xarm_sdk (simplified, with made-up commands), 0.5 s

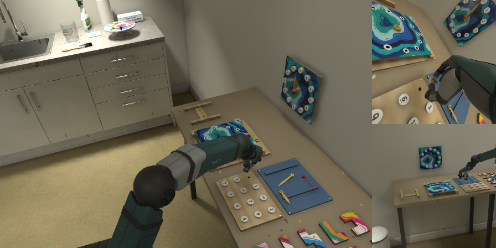R 386 -587 53, 0 0 -100, 49 -87 0, 10, tips 17 28 106, 18 63 107, 6 44 68. Base. Camera -283 -183 872, 77 -19 -61, -30 -95 -9
arm.set_servo_cartesian([386.3, -586.5, 53.2, 180.0, 0.1, 29.5])
arm.set_gripper_position(88)
arm.move_thumb(17.0, 28.3, 106.1)
arm.move_index(17.8, 63.0, 107.4)
arm.move_middle(6.5, 43.6, 68.4)
base.move(0.0, 0.0, 0.0)

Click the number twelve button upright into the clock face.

arm.set_servo_cartesian([425.0, -661.5, 70.4, 180.1, -0.1, 29.4])
arm.set_gripper_position(75)
arm.move_thumb(17.0, 28.5, 105.6)
arm.move_index(17.8, 60.7, 106.6)
arm.move_middle(6.4, 43.6, 68.8)
